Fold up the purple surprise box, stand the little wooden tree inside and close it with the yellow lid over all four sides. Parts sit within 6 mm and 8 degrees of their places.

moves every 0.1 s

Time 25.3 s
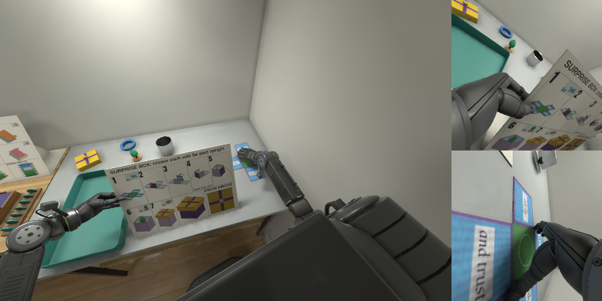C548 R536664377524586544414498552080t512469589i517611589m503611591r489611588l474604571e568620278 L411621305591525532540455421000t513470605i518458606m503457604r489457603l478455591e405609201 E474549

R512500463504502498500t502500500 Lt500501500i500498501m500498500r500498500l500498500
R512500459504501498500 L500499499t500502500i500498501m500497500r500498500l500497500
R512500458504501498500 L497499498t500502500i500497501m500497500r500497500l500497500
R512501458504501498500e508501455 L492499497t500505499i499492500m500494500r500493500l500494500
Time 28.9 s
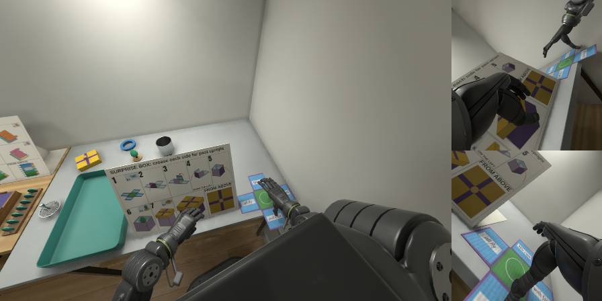C548 R544649317481591537459458581080t513469589i518610590m503611591r489611588l474605570e587599215 L476640290525588540453547425036t512485605i517436605m503436605r489436602l477435592e437619184 E474549

L498501501
hold
R499500500
hold
hold
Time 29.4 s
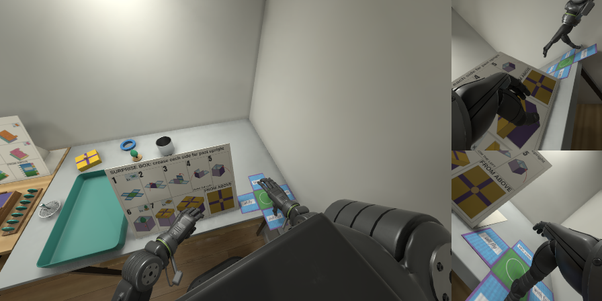C548 R544649317481591538459458581080t513469589i518610590m503611591r489611588l474605570e586600215 L476640290525588540453547425036t512485605i517436605m503436605r489436602l477435592e437620185 E474549

hold
R499500501 B500500499
R498500502 B499501498
R498500503500499500500 B499501497
R497500503 L500500499 B499501495
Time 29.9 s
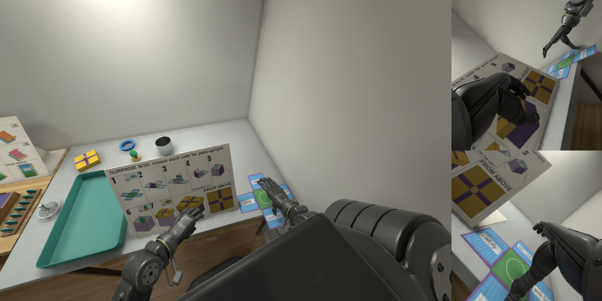C548 R543649318481591537458458581080t513469589i518610590m503611591r489611588l474605570e586600216 L476640290525588540453547425036t512485605i517436605m503436605r489436602l477435592e437620185 E474549

R497500504500498500500 B499502494
R496500505 B498503493
R494499505500498500500 B498503492
R493499506500498500500 B497503491
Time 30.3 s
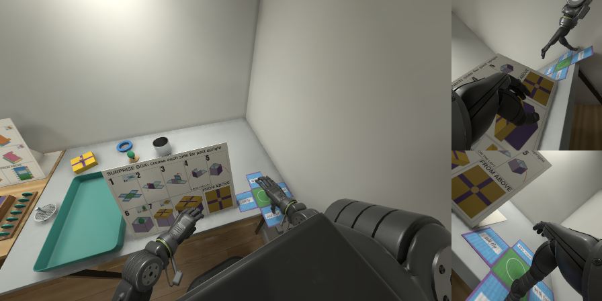C548 R542649320480591537457458580080t513469589i518610590m503611591r489611588l474605570e586601218 L476640290525588540453547425036t512485605i517436605m503436605r489436602l477435592e437619184 E474549

R493500507500498500500 B497503490
R493500508500497500500 B497503489
R492500509500497500500 B497504488
R491499510500497500500 B496504487
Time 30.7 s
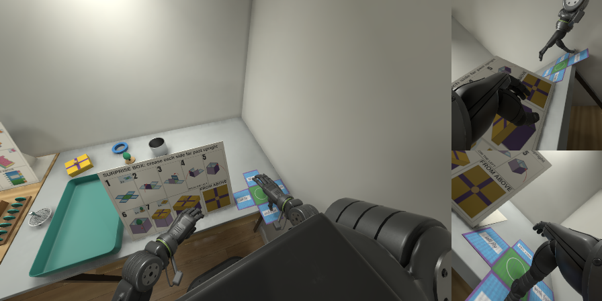C548 R539649322479591536454458578080t513469589i518610590m503611591r489611588l474605570e587604222 L476640290525588540453547425036t512485605i517436605m503436605r489436602l477435592e437619184 E474549

R490499510500497500500 B496504486
R490499511500496500500 B496505485
R489500512500496500500 B496506484
R488500512500496500500 B495506483
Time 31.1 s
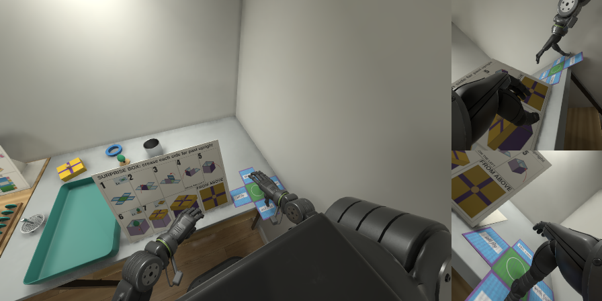C548 R536649326477591535451458576080t513469589i518610590m503611591r489611588l474605570e587607227 L476640290525588540453547425036t512485605i517436605m503436605r489436602l477435592e437619184 E474549

R487499512500496500500 B495505482
R486499512500495500500 B495506482
R486500513500495500500 B495506481
R485500514500495500500 B495506480
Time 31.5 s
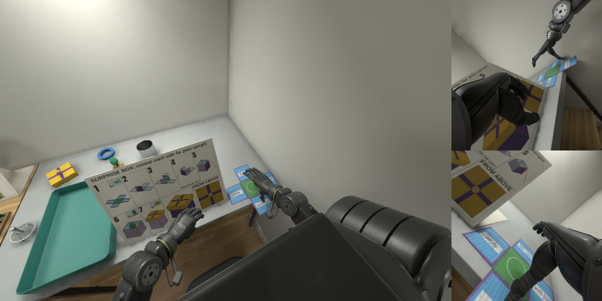C548 R531649330476591534447458574080t513469589i518610590m503611591r489611588l474605570e587610233 L476640290525588540453547425036t512485605i517436605m503436605r489436602l477435592e437619184 E474549

R484499514500495500500 B494507479
R483499514500495500500 B494507479
R482499513500495500500 B494507478
R482499514500494500500e495509522 B494507477
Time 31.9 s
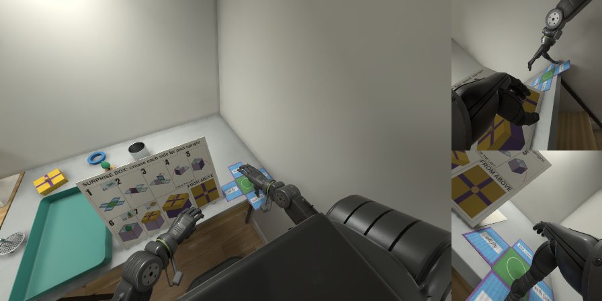C548 R525649336474591532442458570080t513469589i518610590m503611591r489611588l474605570e586613242 L476640290525588540453547425036t512485605i517436605m503436605r489436602l477435592e437619184 E474549

R482500514500494500500e495508523 B494508477
R481499514501494500500 B494508477
R480499514500494500500 B493508476
R479499514500494500500 B493508475
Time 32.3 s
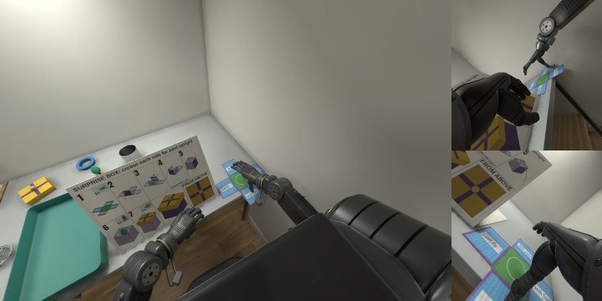C548 R519649340472591530437459566080t513469589i518610590m503611591r489611588l474605570e584615250 L476640290525588540453547425036t512485605i517436605m503436605r489436602l477435592e438619184 E474549

R479499513500494500500 B493508475
R478499513500494500500 B493508475
R478499513500494500500 B493508475
R478499513500494500500 B494508475
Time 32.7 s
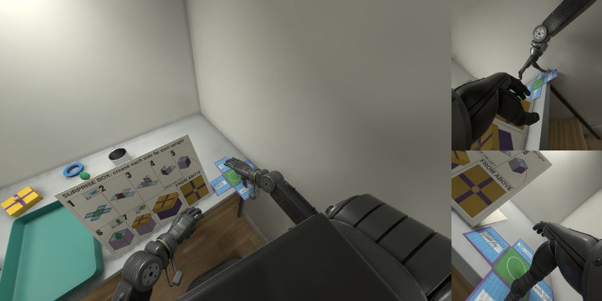C548 R511649345470591528433459561080t513469589i518610590m503611591r489611588l474605570e582617259 L476640290525588540453547425036t512485605i517436605m503436605r489436602l477435592e438619184 E474549

R478499512500494500500 B494508474
R477499512500494500500 B493509474
R477499511500493501500 B493509474
R476499510501493501500 B493508475
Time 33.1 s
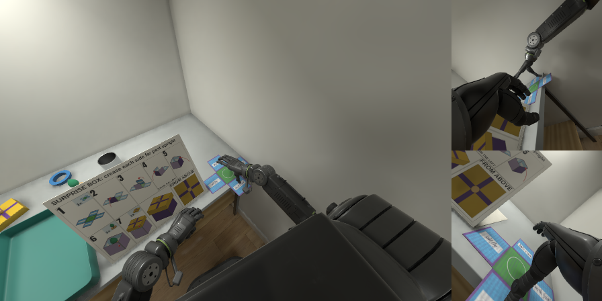C548 R503649350467591525428459556080t513469589i518610590m503611591r489611588l474605570e579618267 L476640290525588540453547425036t512485605i517436605m503436605r489436602l477435592e438619184 E474549

R477499510501494500500 B493508475
R477499511500494500500 B493508475
R476499510500494500500 B493508474
R476499509500494500500 B493508475
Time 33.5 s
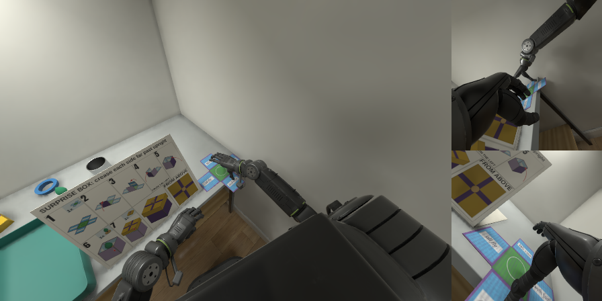C548 R495649353466591523424459550080t513469589i518610590m503611591r489611588l474605570e575618275 L476640290525588540453547425036t512485605i517436605m503436605r489436602l477435592e438619184 E474549

R477499508500494500500 B493508475
R477498507500494500500 B493508476
R477498507500494500500 B494508476
R477498507500494501500 B494508476
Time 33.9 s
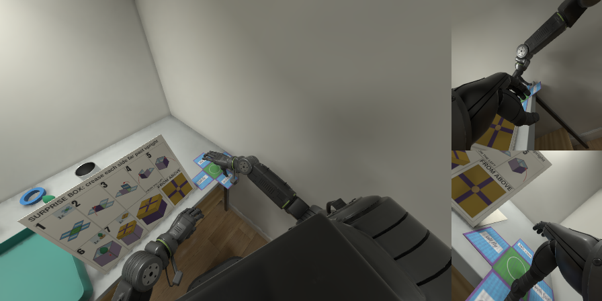C548 R487649356464591520421459545080t513469589i518610590m503611591r489611588l474605570e570618282 L476640290525588540453547425036t512485605i517436605m503436605r489436602l477435592e438619184 E474549

R477499506500494500500 B494508477
R478499505500494500500 B494507478
R478499505501495500500 B494507478
R479499505501495501500 B494507478
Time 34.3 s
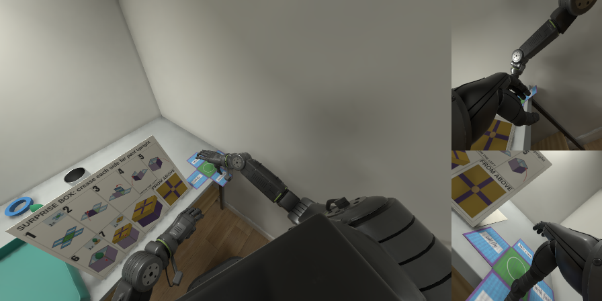C548 R480649358463591518418459540080t513469589i518610590m503611591r489611588l474605570e565617287 L476640290525588540453547425036t512485605i517436605m503436605r489436602l477435592e437619184 E474549

R480499504501495500500 B494507479
R480499503500495500500 B495506480
R481499503500495500500 B495506481
R482499503500495500500 B495506482
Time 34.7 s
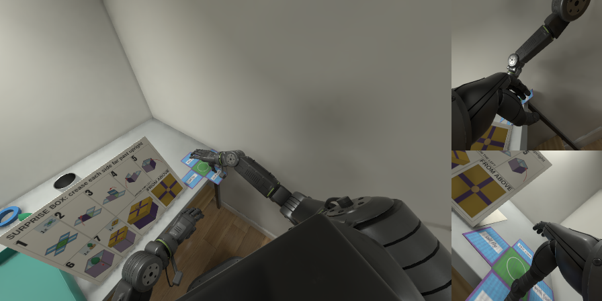C548 R472649359462591516416458534080t513469589i518610590m503611591r489611588l474605570e559617292 L476640290525588540453547425036t512485605i517436605m503436605r489436602l477435592e438619184 E474549

R483499502500496500500 B495506483
R483498501500496500500 B495506483
R484499501500496500500 B496505484
R485499502500496500500 B496505485
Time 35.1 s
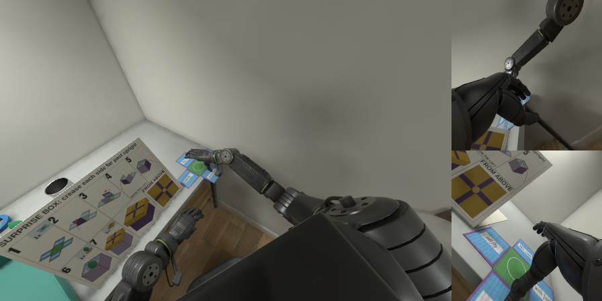C548 R466649360461591514414459530080t513469589i518610590m503611591r489611588l474605570e554616296 L476640290525588540453547425036t512485605i517436605m503436605r489436602l477435592e438619184 E474549

R486499502500497500500 B496504486
R487499501500497500500 B496504487
R488498500 B497504488
R489499500500497500500 B497504489
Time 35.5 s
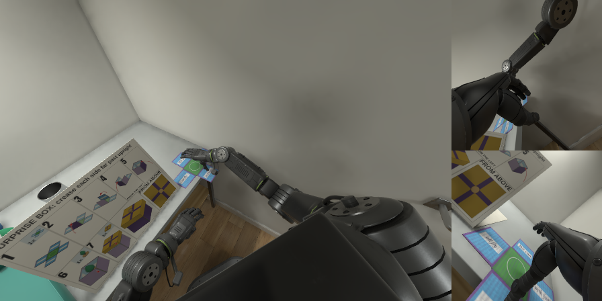C548 R462649361460591512413459527080t513469589i518610590m503611591r489611588l474605570e550614298 L476640290525588540453547425036t512485605i517436605m503436605r489436602l477435592e437619184 E474549

R489499500 B497503490
R491499500500498500500 B498503491
R493499500500498500500 B498502492
R494500500 B498502494
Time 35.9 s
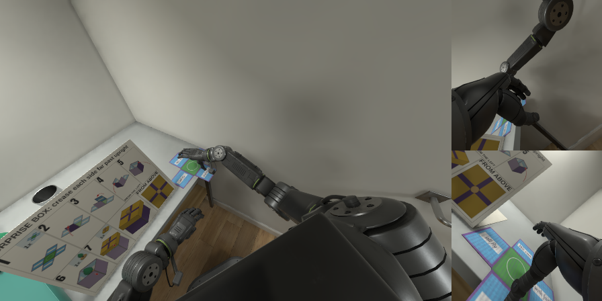C548 R459649361460591511412459525080t513469589i518610590m503611591r489611588l474605570e547614299 L476640290525588540453547425036t512485605i517436605m503436605r489436602l477435592e438619184 E474549

R495499500501498500500 B498502495
R496499499 B499502496
R496499499 B499501497
B500500498
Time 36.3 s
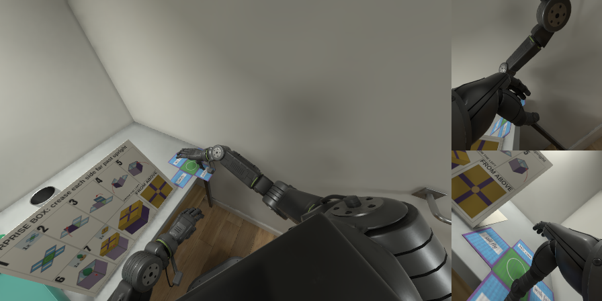C548 R457649361460591511412459523080t513469589i518610590m503611591r489611588l474605570e546613300 L476640290525588540453547425036t512485605i517436605m503436605r489436602l477435592e437619184 E474549

hold
hold
hold
hold
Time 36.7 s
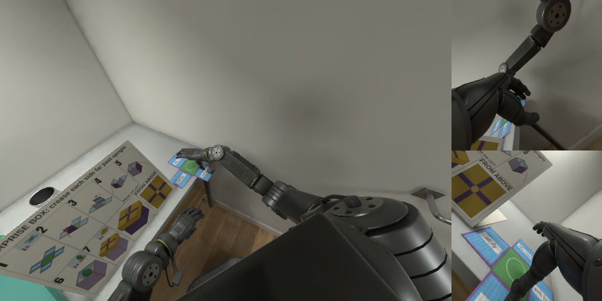C548 R457649361460591511412459523080t513469589i518610590m503611591r489611588l474605570e546613299 L476640290525588540453547425036t512485605i517436605m503436605r489436602l477435592e437619184 E474549

hold
Lt500502500i500497500m500503499
Lt500509501i498489501m500514491r500509497l500504500
Lt500518500i497481500m501525475r501523483l502518494
Lt501522499i496479498m502522466r502528466l505532477
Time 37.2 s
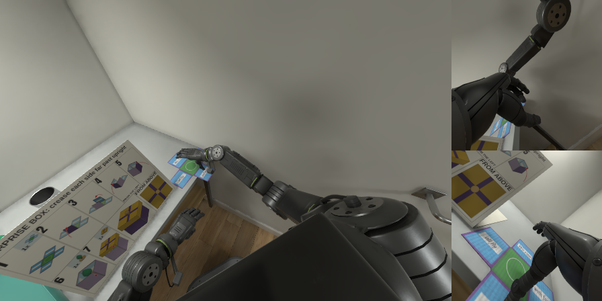C548 R457649361460591511412459523080t513469589i518610590m503611591r489611588l474605570e546613299 L476640290525588540453547425040t512490605i516429606m503446600r489441601l477437592e437619184 E474549

Lt501517498m502512469r502519461l505527464
Lt500509498i498493498m501503482r501508473l502513468
Lr501502489l500502482
Lm500500497r500500498l500500493
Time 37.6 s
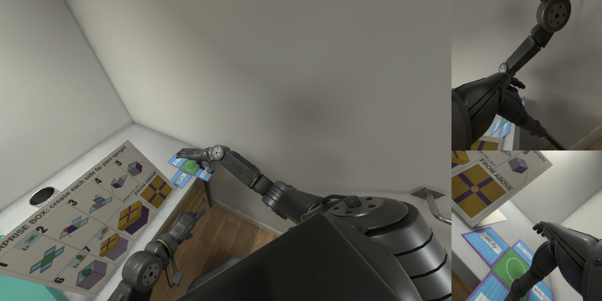C548 R457649361460591511412459523080t513469589i518610590m503611591r489611588l474605570e546613299 L476640290525588540453547425060t513510603i513412604m505463564r491467559l482467554e437619184 E474549

Lr500500496l500500496
hold
Rt500502502i499498502m500494503r500499500 Lr500500497
Rt502507507i497491508m500467506r500479508l500496505
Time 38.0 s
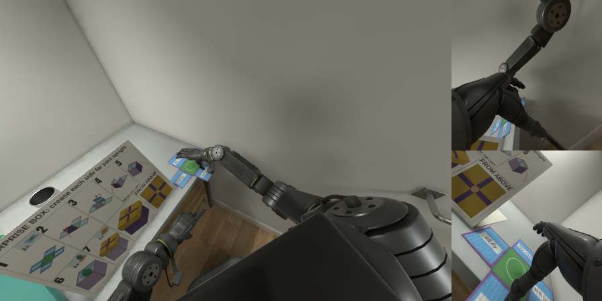C548 R457649361460591511412459523080t513469589i518610590m503611591r489611588l474605570e546613299 L476640290525588540453547425060t512510603i513411604m505463563r492467556l482467550e437619184 E474549

Rt502513511i496484511m501438492r500443503l503469518
Rt500516511i496482511m502437472r501431480l506438507
Rt500514508i498487507m502459466r502447460l507435478
Rm501485477r502476465l505460463
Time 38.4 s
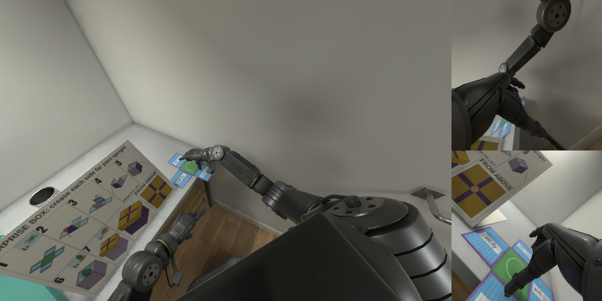C548 R457649361460591511412459523069t514485601i513592603m505540571r490540574l480545580e546613299 L476640290525588540453547425060t512510603i513411604m505463563r492466556l482467550e437619184 E474549

hold
Rt499502501r501499495l500499489
hold
Rt499500500l501500498
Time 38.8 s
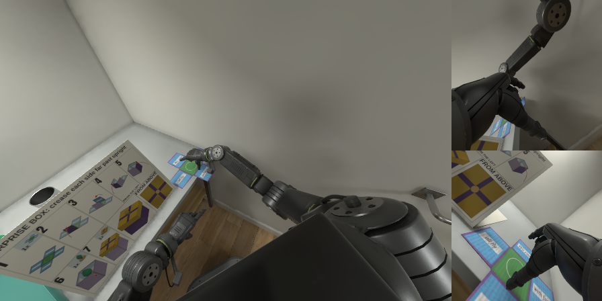C548 R457649361460591511412459523061t513490603i513589604m505537563r492534556l481533551e546613299 L476640290525588540453547425060t512510603i513411604m505463563r492466556l482467550e437619184 E474549

R499499499t499506501i499498500 Lt500494501i500505501
R491496496500500501500t500509500i500493502 L497500501500498500500t500491499i500511496
R479492493501500503500t500512495i500489496 L493501502500494500500t500487495i500516489
R465488489501500505500t500513488i500485489 L488502504500491500500t500487488i500514487
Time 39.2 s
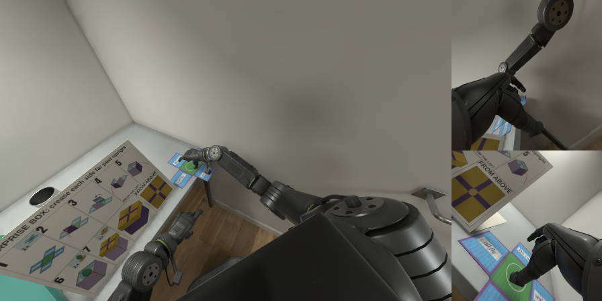C548 R454648360459591511412458523048t513499603i513582605m505537563r492534556l482533550e544613299 L475640290524588541455547424044t513501603i513424601m505463563r492466556l482467550e438619183 E474549

R454485486502500507500t500511487i500487486e479494506 L484503505500488500500t500489488i500511491
R449484482502500507500t500511491i500490490e479491509 L483504506500487500500t501489491i501510496
R450485480502500507500t501511496i501490496e477493506 L482504507500486500500t501489496i501510499
R458487477501500506500t501510499i501490500 L482504507500486501500t501490499i501505500
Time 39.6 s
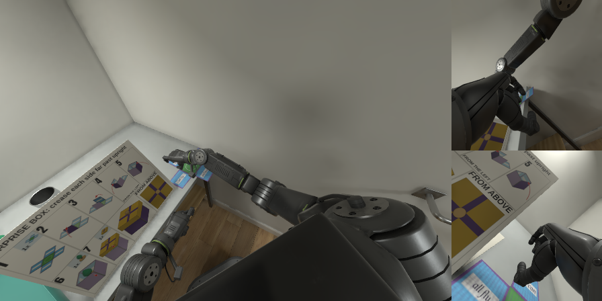C548 R435643354452586513416450522023t513515591i513564591m505537563r492534556l482533550e537611301 L468642293517588544468547418021t514485591i514439591m505463563r492466556l482467550e444620182 E474549

R467491475501500504500t501508500i501494500 L482504507500485501500t501491500i501505501e523501499
R477494475t500507498i501494498m500500498r500500498l500500499 L482503507500485501500t500496500i500501500e518501500
R485497477t500498500i501497500m500499500r500500499l500499500 L483503507500486500500t500498498i501508497m500500498r500500498l501500499e513501501
R490498480500500501500t500498500i500497501l500500501 L482504507500486500500t500504500i500503500m500501500r500499500l501500500e511501502
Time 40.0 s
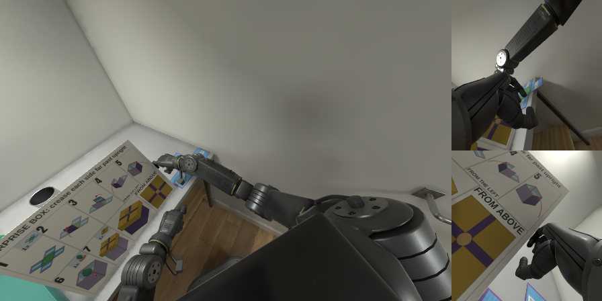C548 R427641347449585514418448522014t514520590i515557591m505536562r492534555l482533550e531612298 L462643296510588546483547413012t514479590i515445590m505463562r492466555l482467549e451620182 E474549

R493499484t500500501m500500501r500500501l500500501 L482504507500486500500t500499500r500499500e512501503
R496500489t500503500i500499500 L482504507500486501500t501495499i501504499m500501500e513502504
R499500495t500504499i501495498l500500499 L483503507500486501500t500499500i500499500m500499500r500501500e514502505
R511500506t501511495i502488494m500500498r500500498l500500498 L484503506500487501500t501499500m500499500r500501500e514502506
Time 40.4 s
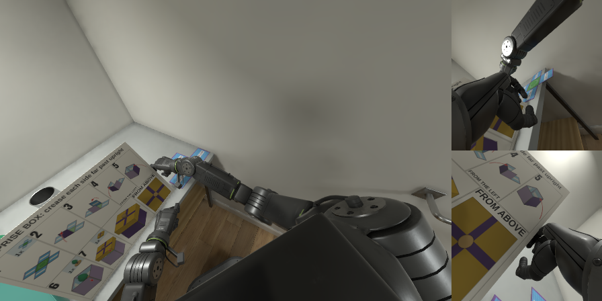C548 R426641343449585513418447522010t514523590i515554591m505536562r492534555l482533550e531614295 L455645298502588547497547412009t514477590i515446591m505464562r492466556l482467550e455621183 E474549

R526501517t502515493i503485492m500500497l501500498e522496514 L486502507500488500500t500500501e513502507
R545504521t500499501i499504502m500500501r500500501l500500501e539497515 L490503516500491500500e507506517
R561509520m500500502r500500501 L493503530500492500500e500510531
R572514513500500501500l500500501 L494504547499493500500e493513548
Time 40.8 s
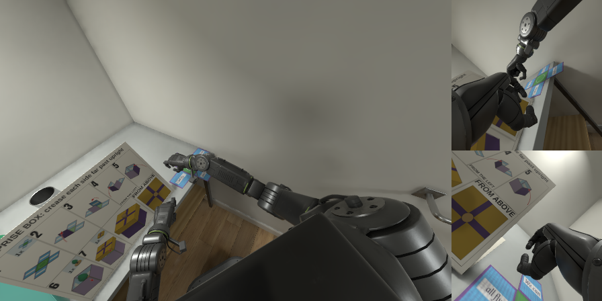C548 R441643350449585514418447522007t514526590i515554591m505536562r492534555l482533550e541613299 L451646305497588546507547412010t515476591i515444591m505463562r492467556l482467550e457622188 E474549

R577517507501501503500 L493504559499492500500e489513561
R579518503502503506500 L493504567499491500500e486510569
R579519501503506509500 L492504569499491500500e484504573
R573517500503507510500 L492504570499491500500e482498574
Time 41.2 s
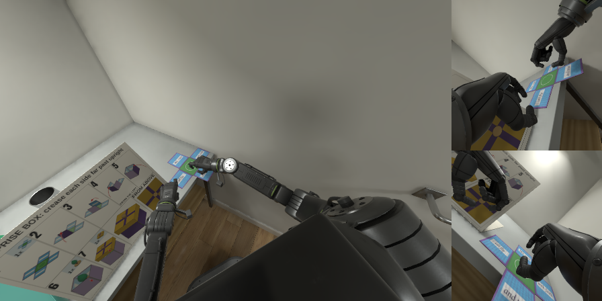C548 R468649351444581518423441524010t514523590i514556592m505536563r492534555l482533550e563615293 L448648328492589544516545412010t515476591i515444591m505463562r492467556l482467550e453626210 E474549

R563516500503507510500 L491504570499491500500e481491574
R543511500503505507500 L491503563499491500500e482487568
L492503554499493500500e484484559
L494501536499495500500e489487540
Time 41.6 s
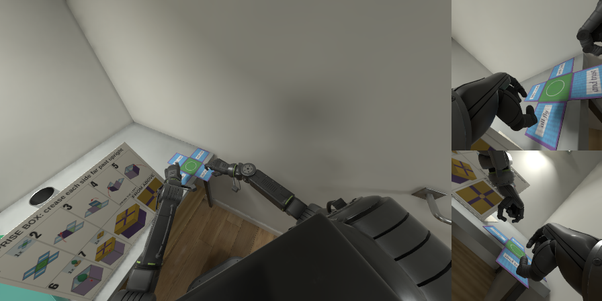C548 R481652352439576523429435526010t514523590i514556592m505536563r492534555l482533550e570618282 L446650347488590542524544413010t515476591i515444591m505463562r492467556l482467550e447622234 E474549

R501500499 L497500518e493492522
hold
hold
hold
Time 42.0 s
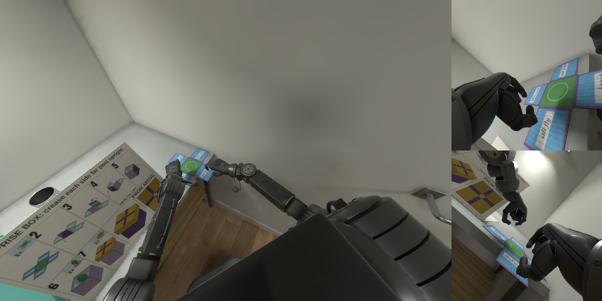C548 R481652352439575524429434526010t514523590i514556592m505536563r492534555l482533550e570618281 L445650352488590542526543414010t515476591i515444591m505463562r492467556l482467550e445620239 E474549

hold
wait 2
R499499498 L499499498
hold
R499499498
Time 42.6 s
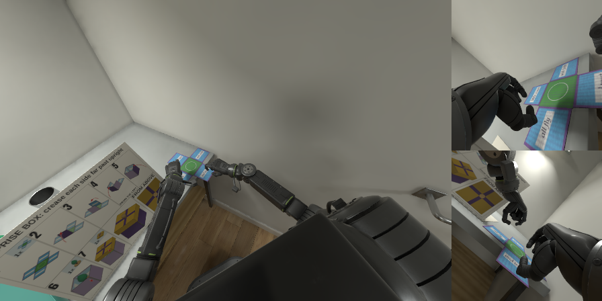C548 R481652352439575524429434526010t514523590i514556592m505536563r492534555l482533550e570618281 L445650352488590542526543414010t515476591i515444591m505463562r492467556l482467550e445620239 E474549

hold
hold
R500513497499499500500 L499509499e496499501
R499526497 L499519499501500501500e494498502
R497533498 L499527499e496498503
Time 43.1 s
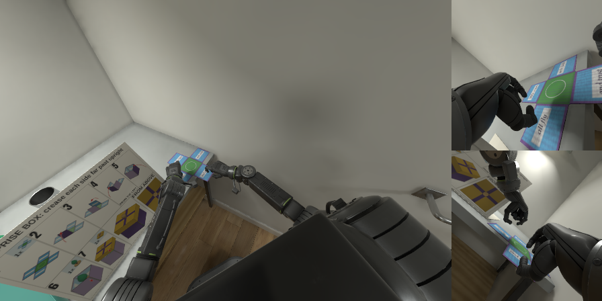C548 R481658351438576522429434526010t514523590i514556592m505536563r492534555l482533550e568619280 L445654352487590542526544414010t515476591i515444591m505463562r492467556l482467550e444620239 E474549

R494529500500499500500 L499528499501501500500
R491518503 L499523499
R488507505 L500516499500501500500e499499504
R489497504 L500508499
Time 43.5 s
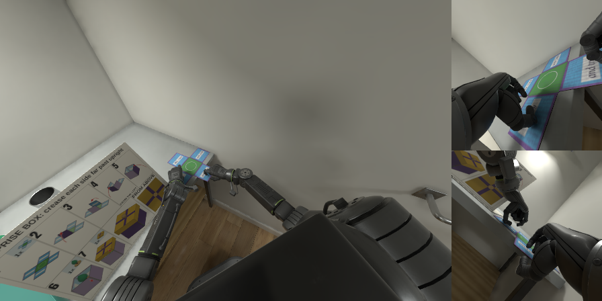C548 R478664353438575522429434526010t514523590i514556592m505536563r492534555l482533550e560621281 L445661352487590543525544414010t514476590i515444591m505463562r492467556l482467550e444620240 E474549

R492490503500500498500
R494482503499500497500 Lt501501500
R494476504499500496500 Lt501502500
R490470505498499496500
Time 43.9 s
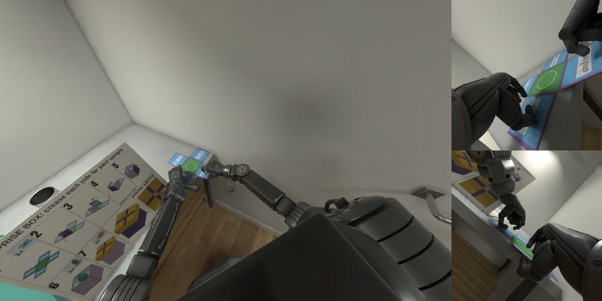C548 R476659354440577521427437526010t514523590i514556592m505536563r492534555l482533550e562619285 L445661353488590542525544414009t514475590i515444591m505463562r492467556l482467550e443620241 E474549

R486467506498499496500 Lt501503501
R480467509499499497500
R475469511499499498500 Lt501504502
R470474514500498500500
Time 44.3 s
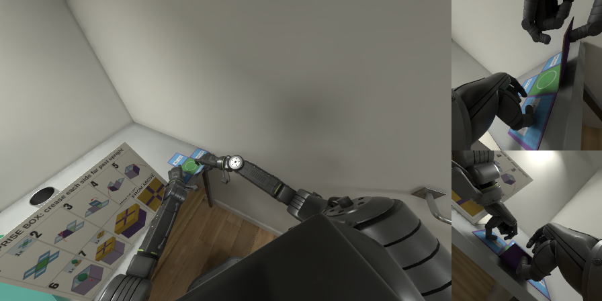C548 R469648357443580519424440526010t514523591i514556592m505536563r492534555l482533550e564615293 L445661353488590542525544413009t514476590i515444591m505463562r492467556l482467550e443620241 E474549

R467480516500498501500
R465489516501498503500
R464497514502498504500 Lt502504501
R466506512502497505500 Lt502505502
